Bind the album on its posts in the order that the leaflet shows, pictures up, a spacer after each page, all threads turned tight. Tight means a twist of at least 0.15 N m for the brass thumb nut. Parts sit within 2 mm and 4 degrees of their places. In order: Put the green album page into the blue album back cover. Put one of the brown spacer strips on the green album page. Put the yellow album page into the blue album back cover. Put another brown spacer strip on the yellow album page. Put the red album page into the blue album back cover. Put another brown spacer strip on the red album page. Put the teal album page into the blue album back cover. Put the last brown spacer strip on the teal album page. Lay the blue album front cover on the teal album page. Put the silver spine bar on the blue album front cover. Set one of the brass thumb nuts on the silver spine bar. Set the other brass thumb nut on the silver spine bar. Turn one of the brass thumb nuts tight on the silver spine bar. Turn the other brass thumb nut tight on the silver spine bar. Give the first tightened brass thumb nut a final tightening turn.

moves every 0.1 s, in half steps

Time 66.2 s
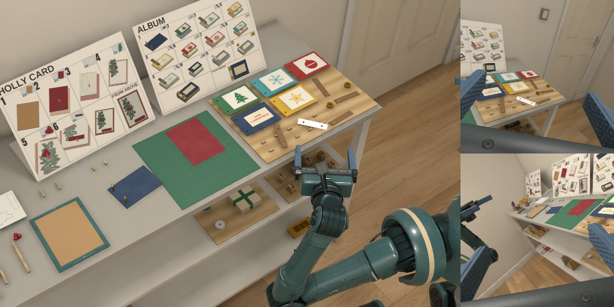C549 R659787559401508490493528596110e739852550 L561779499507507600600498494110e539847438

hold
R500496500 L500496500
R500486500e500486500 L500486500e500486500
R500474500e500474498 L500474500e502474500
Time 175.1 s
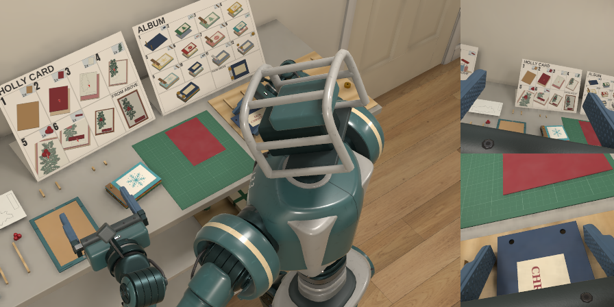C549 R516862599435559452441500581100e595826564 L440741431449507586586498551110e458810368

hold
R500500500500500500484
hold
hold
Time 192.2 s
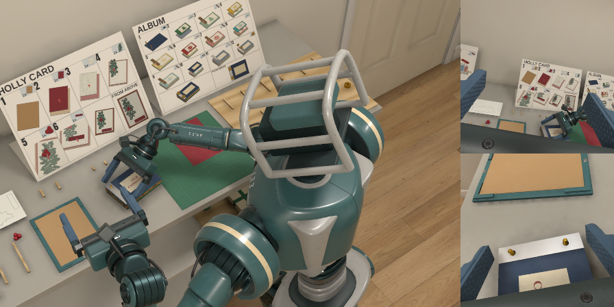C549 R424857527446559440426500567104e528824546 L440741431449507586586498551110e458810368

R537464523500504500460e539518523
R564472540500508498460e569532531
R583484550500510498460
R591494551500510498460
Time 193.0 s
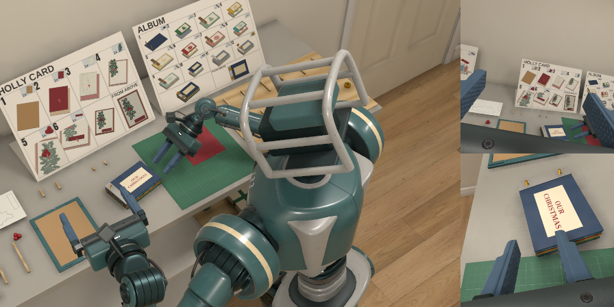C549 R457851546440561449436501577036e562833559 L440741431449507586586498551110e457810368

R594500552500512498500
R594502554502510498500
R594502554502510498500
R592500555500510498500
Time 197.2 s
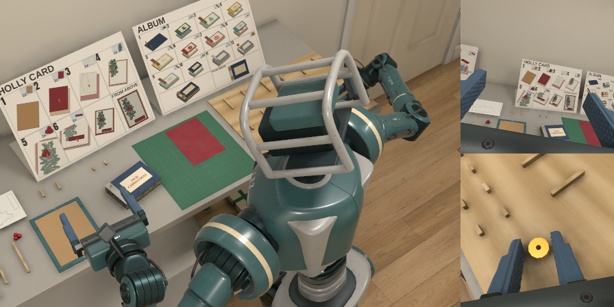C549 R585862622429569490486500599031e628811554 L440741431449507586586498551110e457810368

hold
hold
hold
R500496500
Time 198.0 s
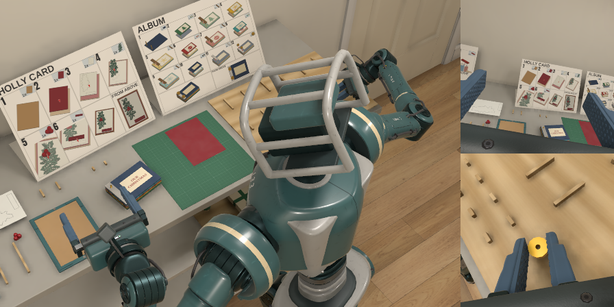C549 R583857621429570490486500599021e630810552 L441741431449507586586498551110e457810368

R428474455498490500500
R416490446500488502500
R412498443500488502500
R412500443498488500500
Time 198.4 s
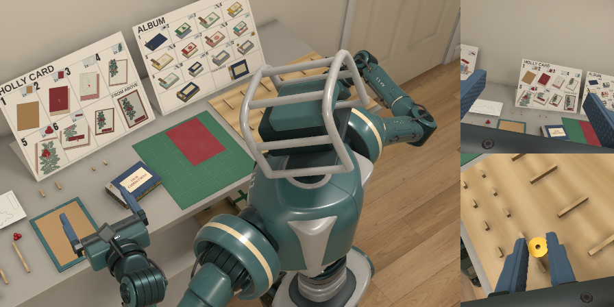C549 R566853610430570485478500598021e632811549 L441741431449507586586498551110e457810368

R410500443498488500500
R410498445500488502500
R412498445500488502500
R412498445500488502500
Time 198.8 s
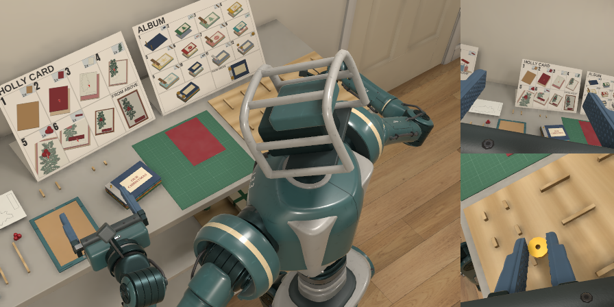C549 R547853598432570478469500595021e630813550 L440741431449507586586498551110e457809368

R412498445500488500500
R412498445500490500500
R412498445500490502500e467510526
R412498447500488502500e459514530
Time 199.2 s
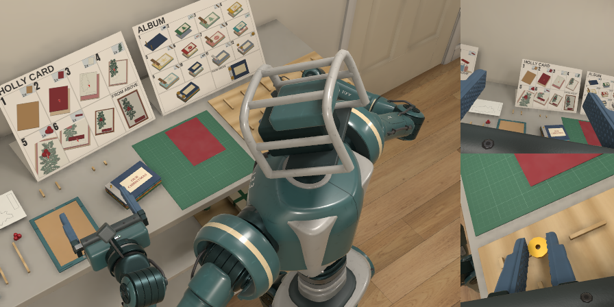C549 R528853586434570472462500592021e624813556 L440741431449507586586498551110e458809368

R412500447500488500500e452516533
R412500447500488500500e445522529
R412498445500490502500e436532522
R412498447500490502500e430536517
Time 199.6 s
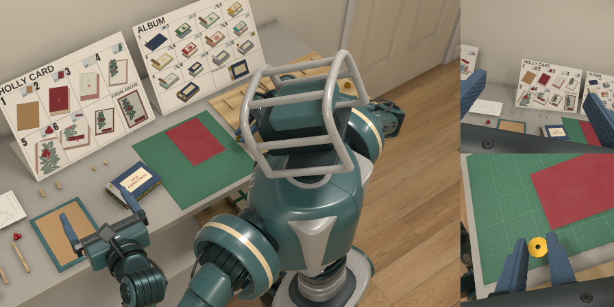C549 R509852574437570466453500589021e613818562 L440741431449507586586498551110e458809368

R410498447500488500500e421540514
R410498447500488500500
R412500445500488500500
R412500445500488500500
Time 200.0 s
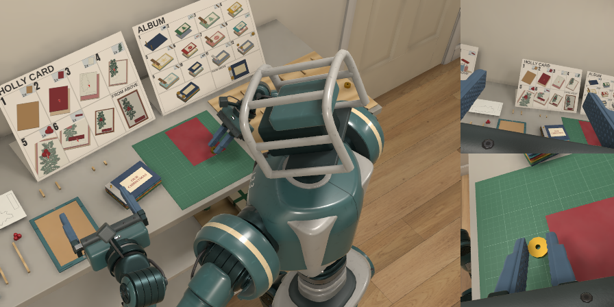C549 R490852562440570461446500584021e595826564 L440741431449507586586498551110e458810368

R412498445500490500500
R412498445500490500500
R414498445500488502500
R414498447500488502500
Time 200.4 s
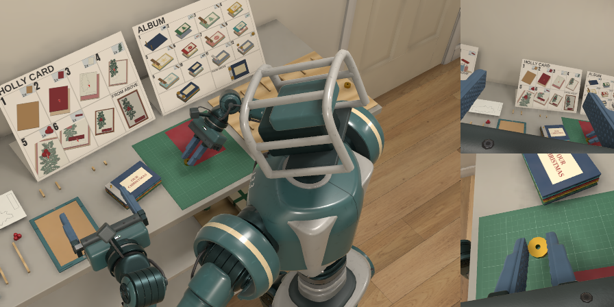C549 R471852550444570456438500579021e575831563 L440741431449507586586498551110e457809368

R412500447500490500500e404508478
R412500447500490500500e404502474
R414498445500488500500e406494474
R414498447500490502500
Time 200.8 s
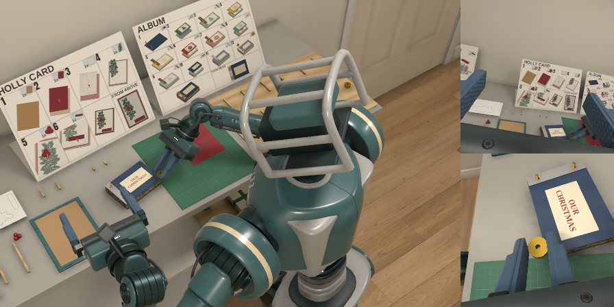C549 R454852539447570451433501574021e554831558 L440741431449507586586498551110e458810368

R417498450502490502500
R423498454502490500500
R443498465500494500500
R465500478500496500500
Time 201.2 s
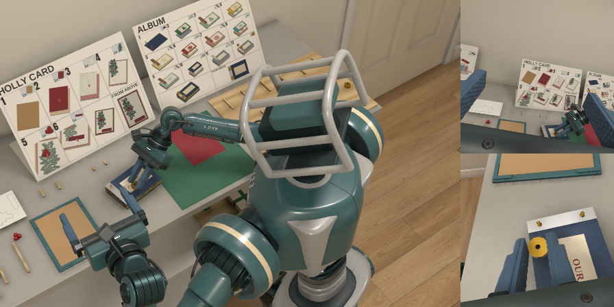C549 R436851528452570447427500568021e537826553 L440741431449507586586498551110e458810368

R483500490
hold
hold
hold
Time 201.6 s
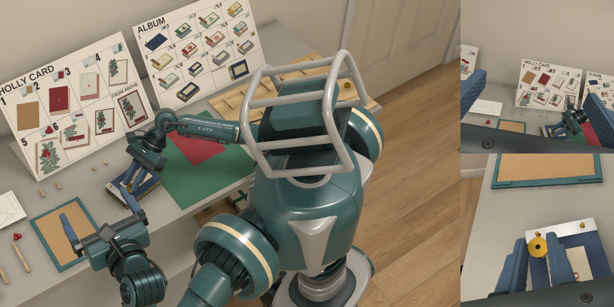C549 R434851526452570447426500567021e535825552 L440741431449507586586498551110e458810368

R493502491
R484504482
R479508479
R482510482
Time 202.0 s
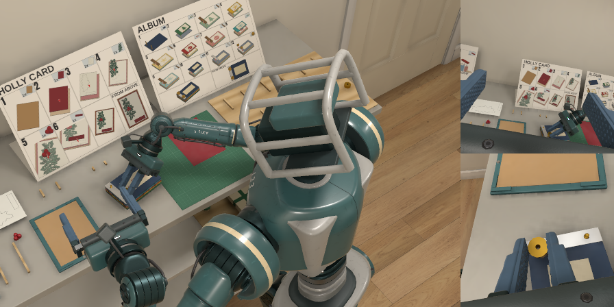C549 R431853523452570447426500567021e532825550 L440741431449507586586498551110e458810368

R491512489
R495514495
R500514498
R500512500502500500500
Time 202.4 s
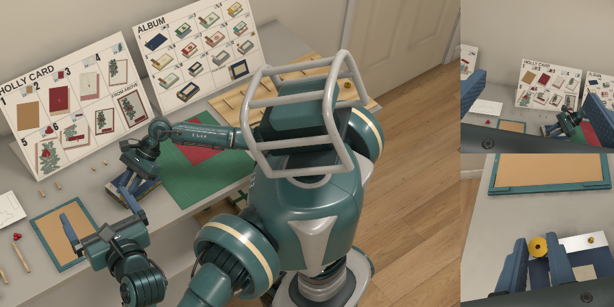C549 R430855522452570447426500567021e531825548 L440741431449507586586498551110e458810368

hold
hold
hold
R500504500500500500513
hold
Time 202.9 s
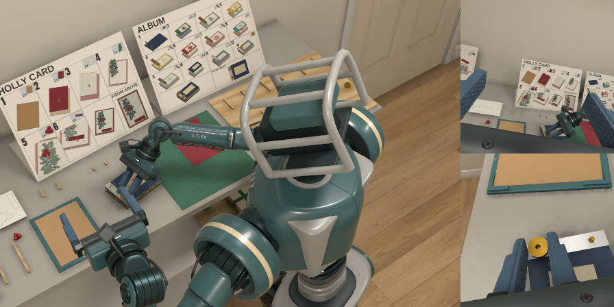C549 R430856522452570447426500567027e531825548 L441741431449507586586498551110e458810368

hold
hold
R504492503
R511478511500502500500
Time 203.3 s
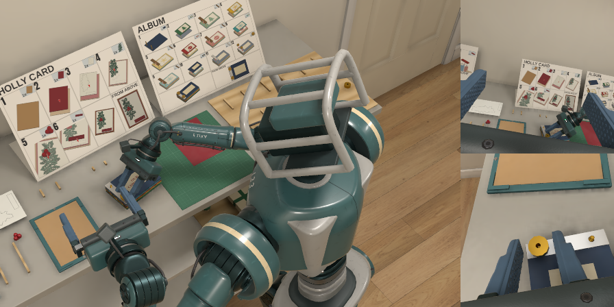C549 R430855522452570447426500567034e531825548 L440741431449507586586498551110e458810368

R530474526500506500500e531510520
R556482541500510500500e560524528
R578494554500514500500e583528535
R584498560500516500500e593524536
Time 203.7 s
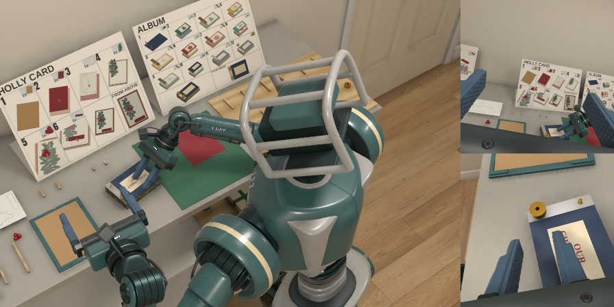C549 R443852532447570452432499574034e543829554 L440741431449507586586498551110e458810368

R586500559500516500500e597518532
R587500561498518500500e598514527
R587500561498518500500e598506524
R587500561500518500500e597500520
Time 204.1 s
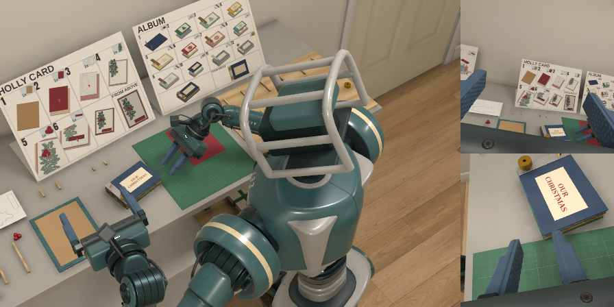C549 R462852545441570460443499582034e564832560 L440741431449507586586498551110e458810368

R589500561500516500500e597494516
R589500561500516500500
R587500561500518500500
R587500561500518498500
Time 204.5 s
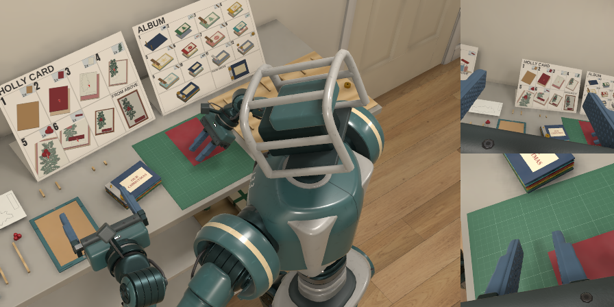C549 R481852559436570468455499589034e586830563 L440741431449507586586498551110e458810368

R587500561498516500500
R587500563500516500500e590466496
R587500563500518500500
R587500561500518500500
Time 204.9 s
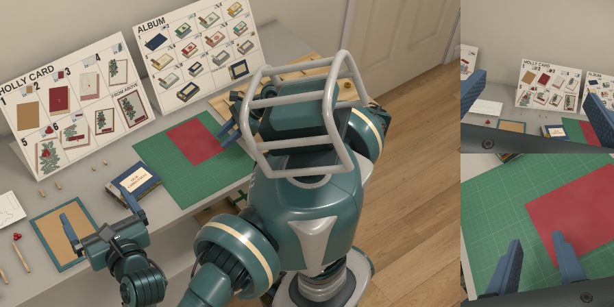C549 R498852571433570475465500594034e606822563 L440741431449507586586498551110e458810368

R587500561500518500500
R589500563500518500500e570460479
R589502563500516500500e561472470
R587502561500516500500e550482465
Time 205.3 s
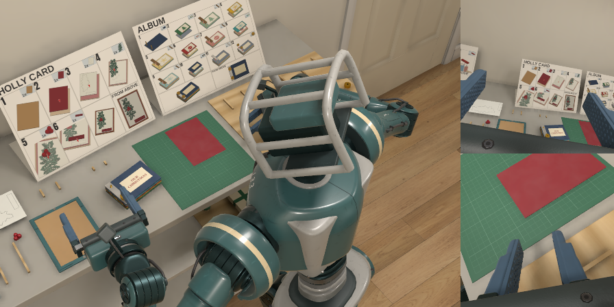C549 R517851584430569484478500597034e622813558 L440741431449507586586498551110e457810368

R587500563500518498500e541490462
R589502563500518498500
R589502563500518500500
R589502563500518500500
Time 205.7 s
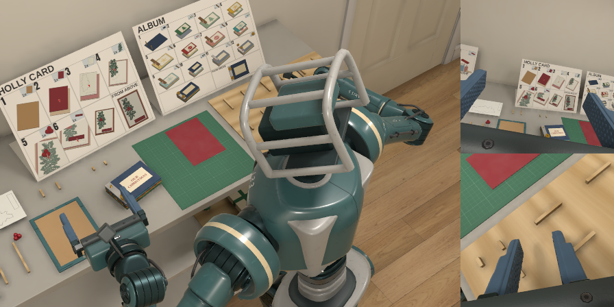C549 R538851599428569495492500600034e630812550 L441741431449507586586498551110e458810368

R589502563500518498500
R589504563500518498500
R591504563500518500500
R591502563500518500500
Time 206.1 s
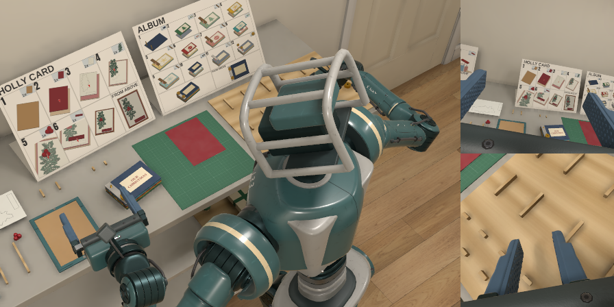C549 R555851611428570503504499600034e633812545 L440741431449507586586498551110e458810368

R591502563500520500500
R589502563500520500500
R589502563500518498500
R589500563500518498500
